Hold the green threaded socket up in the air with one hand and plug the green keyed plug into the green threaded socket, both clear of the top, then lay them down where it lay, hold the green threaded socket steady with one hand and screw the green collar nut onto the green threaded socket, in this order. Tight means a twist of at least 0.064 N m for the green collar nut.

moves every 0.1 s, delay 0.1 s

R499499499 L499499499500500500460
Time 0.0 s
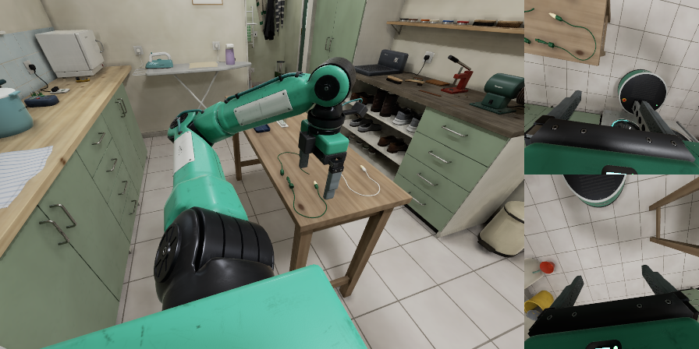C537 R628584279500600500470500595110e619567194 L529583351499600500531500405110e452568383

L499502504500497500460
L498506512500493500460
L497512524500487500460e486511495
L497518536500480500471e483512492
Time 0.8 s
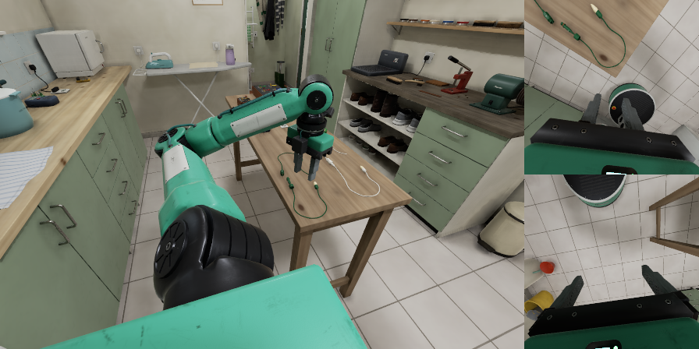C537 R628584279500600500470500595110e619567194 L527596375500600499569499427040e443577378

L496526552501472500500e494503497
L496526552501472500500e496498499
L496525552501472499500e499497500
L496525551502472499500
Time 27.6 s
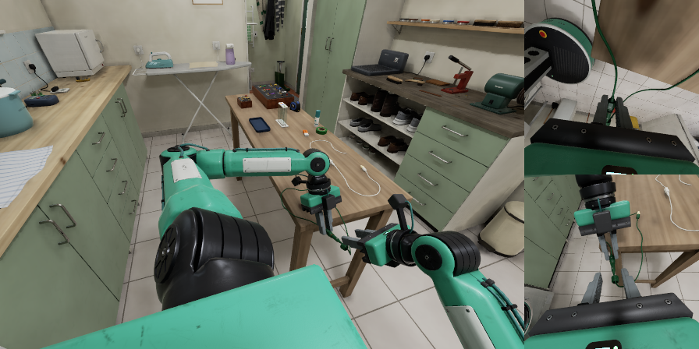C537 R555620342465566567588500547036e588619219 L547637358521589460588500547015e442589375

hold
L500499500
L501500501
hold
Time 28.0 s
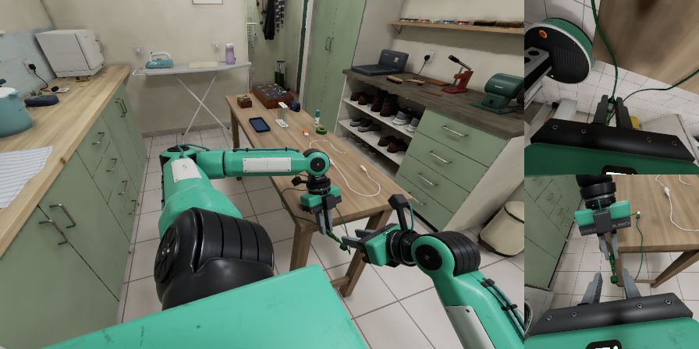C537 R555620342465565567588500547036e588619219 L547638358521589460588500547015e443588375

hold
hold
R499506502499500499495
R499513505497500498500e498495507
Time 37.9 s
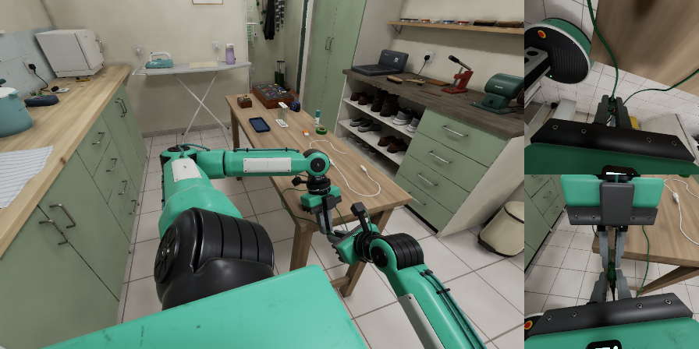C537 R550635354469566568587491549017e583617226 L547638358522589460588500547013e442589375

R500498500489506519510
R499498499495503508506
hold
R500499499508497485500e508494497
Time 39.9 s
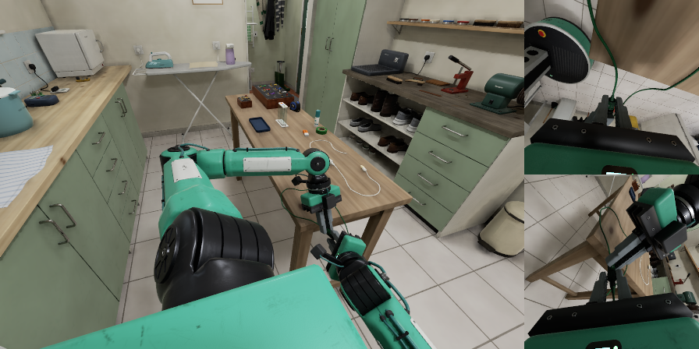C537 R549635354499546589540419543018e584623219 L547638358522589460588500547013e442589375

R500499500475513549500e497485519
R500499499474514550500e507475518
R500499499474514549500e511471516
R500498500481510537500e510475512
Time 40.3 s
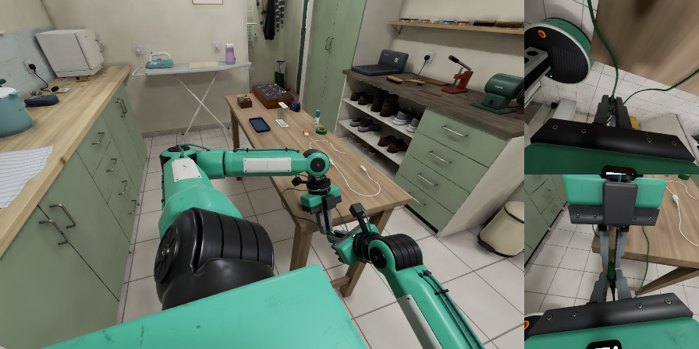C537 R550635354470567568586489549017e583618226 L547638358522589460588500547013e442589375

R500497500489506521510
R499497499495503509506
R499498499498502504500
hold
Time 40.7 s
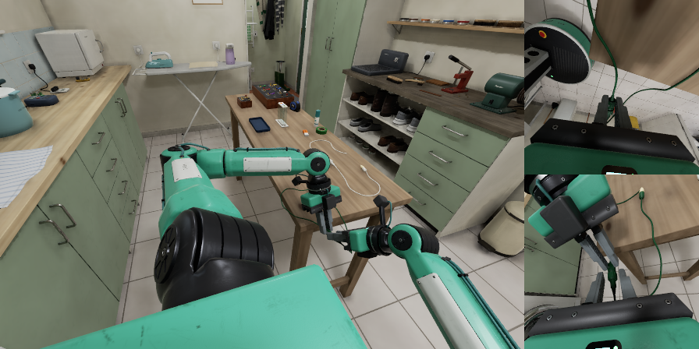C537 R549635354450564559587532538023e585612229 L547638358521589460588500547013e442588375

hold
R500499499500500500500
hold
hold
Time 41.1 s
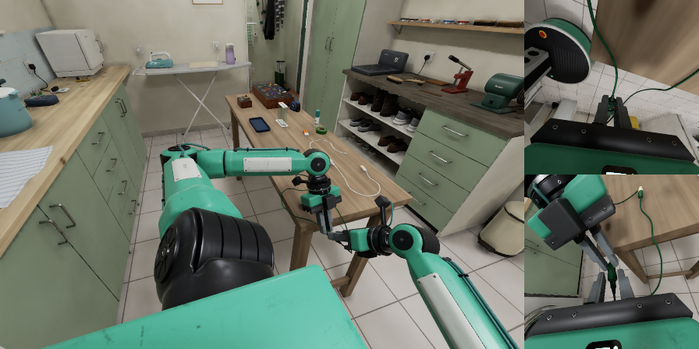C537 R550635354450564559586534537023e585612229 L547638358521589460588500547013e442588375

R499500498511495479500e510492496
R499500498522489458500
R498499497525487452500
R498499497525487453500e508501490
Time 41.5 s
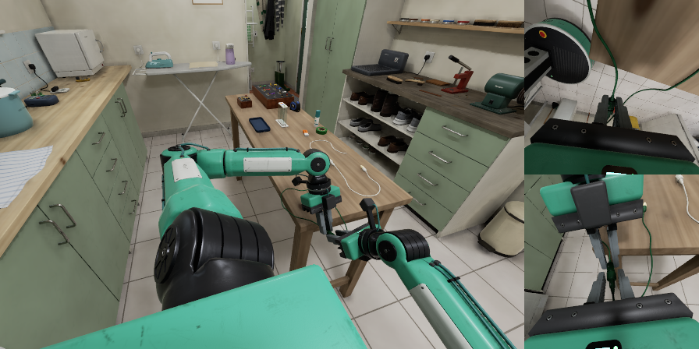C537 R550635354470567568587489549023e589610227 L547638358521589460588500547013e442588375

R498500498525487453500e489530486
R498499499526488452500e479545483
R499500499526488452500
R499500499525488453500
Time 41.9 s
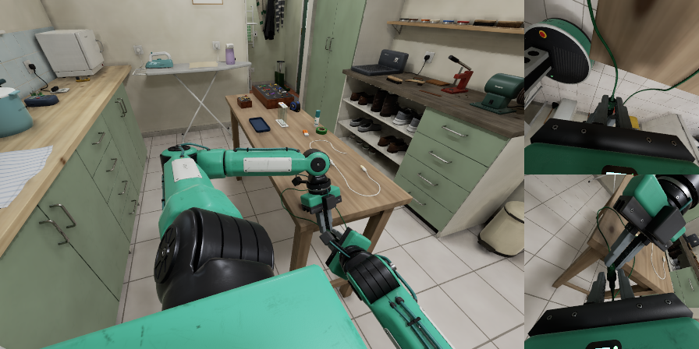C537 R549635354498547588542420543023e587619220 L547638358521589460588500547013e443588375

R500500498518492466500
R499499498510495482489e496509493
R499499499505498492500
R500499500501500499500
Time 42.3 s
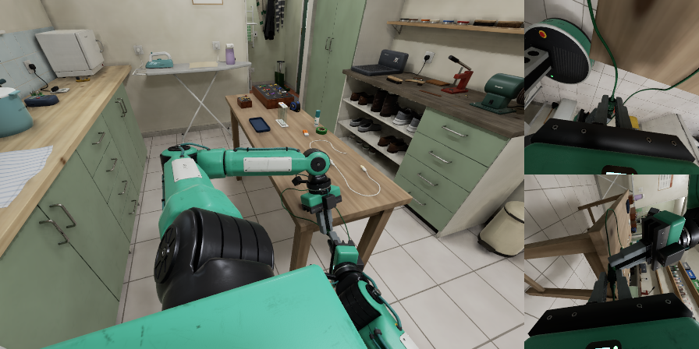C537 R549635353503525597499403525018e584627214 L547638358521589460588500547013e443588375

R501498500491505517500e505489509
R502498500481510537500e508479517
R501498500475513547500
R501499500474513549500e498486519
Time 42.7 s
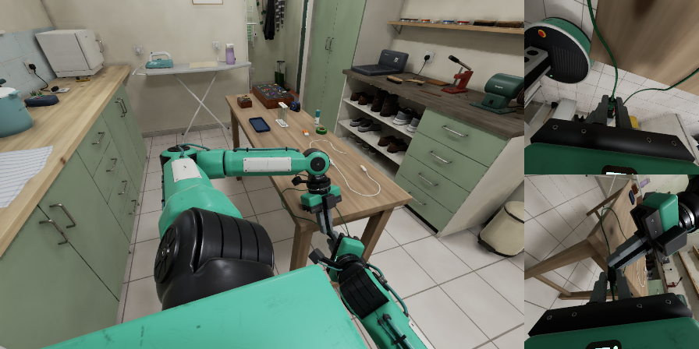C537 R549635354500543590535416541018e586623217 L547638358522589460588500547013e442589375

R501499500475513549500
R501499500475514550500e490494517
R500499499474514550500e498484517
R500499499475513548500e506476516
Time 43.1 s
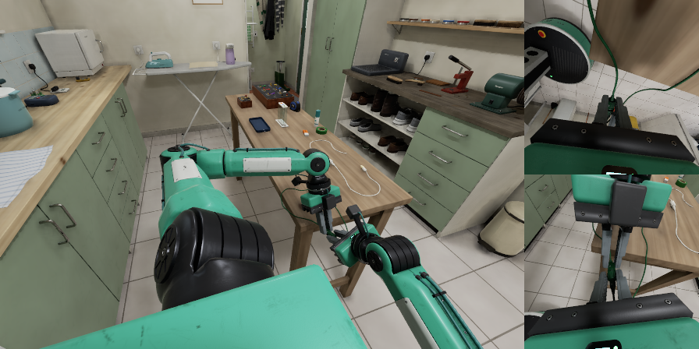C537 R550635354468567567587493549017e584617226 L547638358521589460588500547013e442589375

R500498500482510534500e507479511
R500498500490506518510
R499498499496503508506
R499499499499501501500
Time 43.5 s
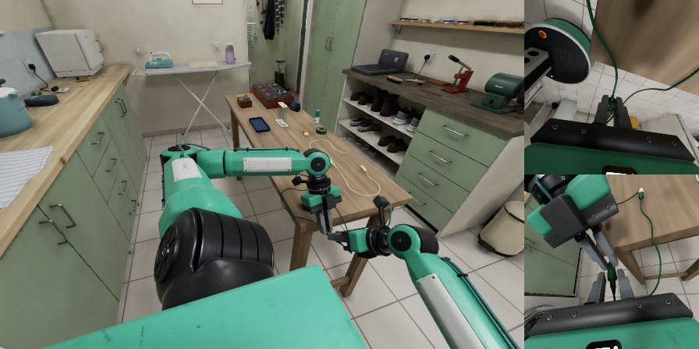C537 R549635354451564559587531538028e585612229 L547638358521589460588500547013e442588375

R500499499509496482500e508492497
R499499498520490463500
R499499497525487453500
R499499498526487451500
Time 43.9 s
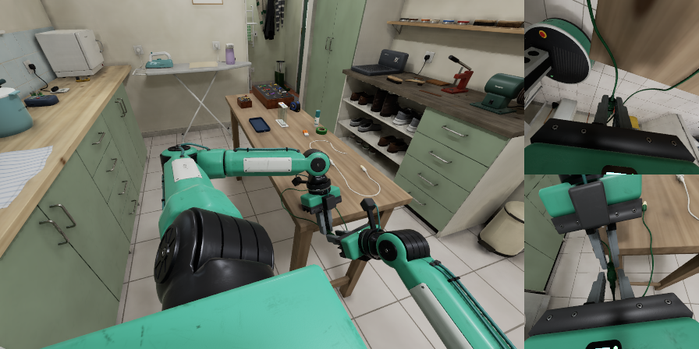C537 R549636354469567568587491548023e589610227 L547638358521589460588500547013e442588375

R497499498526487451500e496521487
R497499499526487451500e479546483
R500500499526488451500
R500499499525488453500
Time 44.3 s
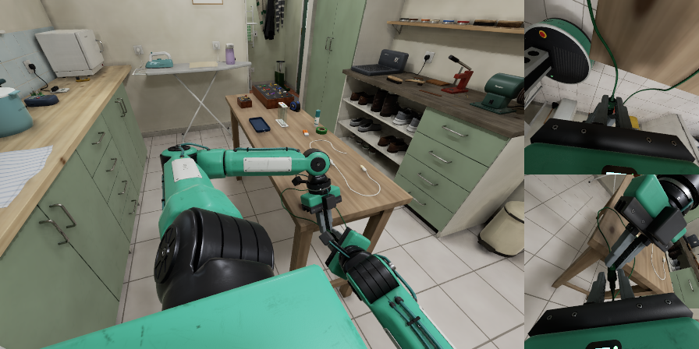C537 R549635354498547588542420543023e588618220 L547638358521589460588500547013e443588375

R499500498518491467500
R499500498510496483489e495509493
R500499499505499492500
R500499499501500498500
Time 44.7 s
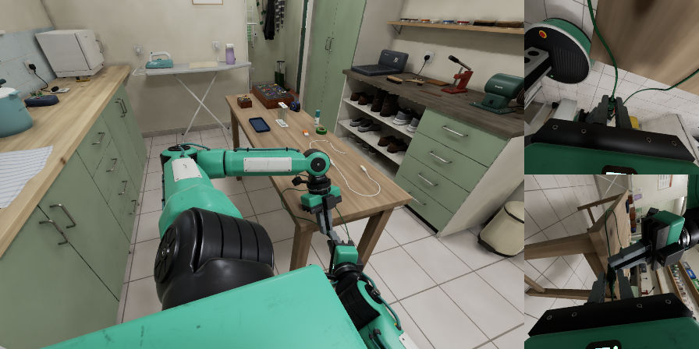C537 R549636353503525597500403525018e584627215 L547638358521589460588500547013e443588375

R501498500491504517500
R502498500481510537500e498491515
R501498500475513547500
R501499500474513549500
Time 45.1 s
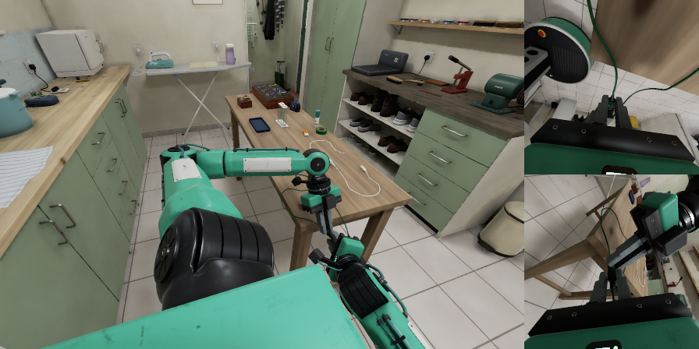C537 R549636354500543590535416541018e584625217 L547638358522589460588500547013e442589375

R501499500475513549500
R501499500475514550500e498486519
R500499500474513549500e510472518
R501498500475513547500e512469516
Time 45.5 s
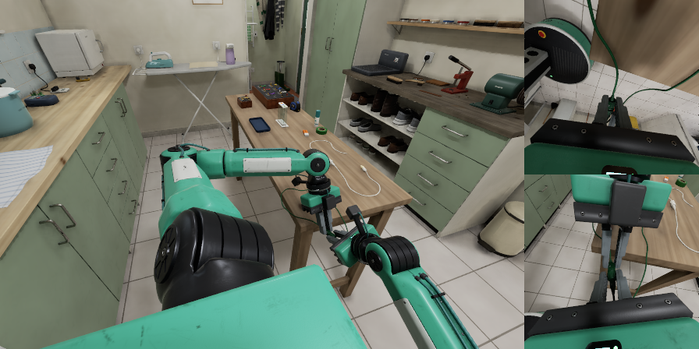C537 R550635354468567567587493549017e583617227 L547638358522589460588500547013e442589375

R500498499482510534500e508478510
R499498499491506518510
R499498499496503508506
R499498499499501501500e500496503
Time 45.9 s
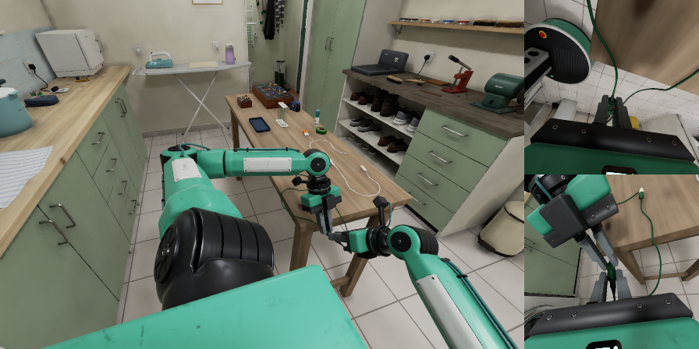C537 R549635354451564559587531538025e585612229 L547638358521589460589500546013e442588375

R500499499509496483500e509492498
R500500499520490463500
R499499498524488454500
R498498497525487452500
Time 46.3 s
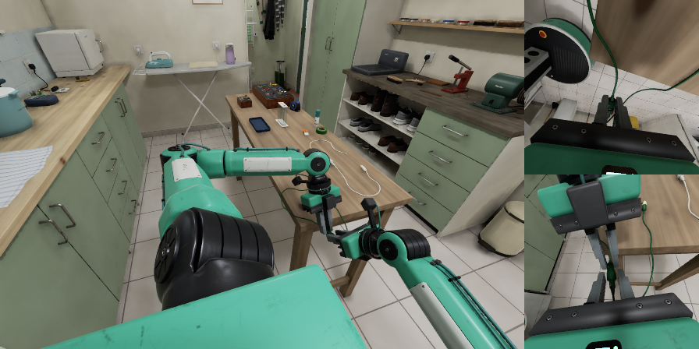C537 R550635354469567568587492548023e588610227 L547638358521589460588500547013e442588375

R497500498525487452500e492526486
R498500499526487452500e477547482
R500500499526488451500
R500499498526488452500
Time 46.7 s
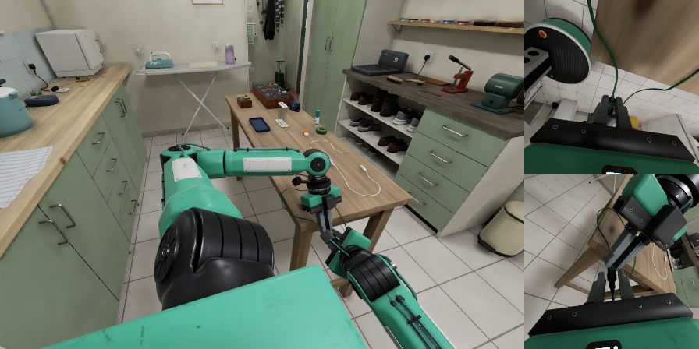C537 R549636354497548588544422544023e587619221 L547638358521589460588500547013e443589375

R499500498519491465500e494517487
R499500498510495481489
R500499499505498491500
R500499500
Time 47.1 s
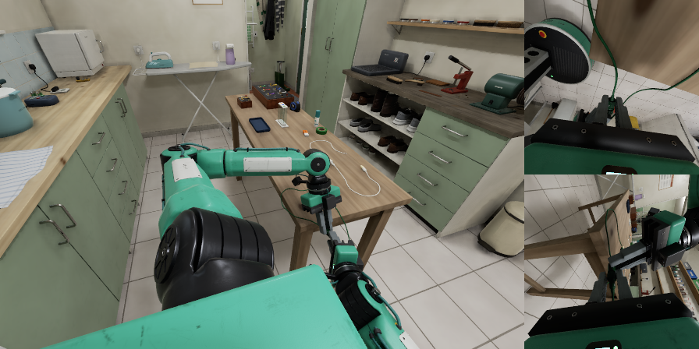C537 R549636354503526597500403526018e584626215 L547638358521589460588500547013e443588375

R501498500493504515500e503491508
R501498500482510536500e500490515
R501498500475513547500e493494518
R501499500474513549500
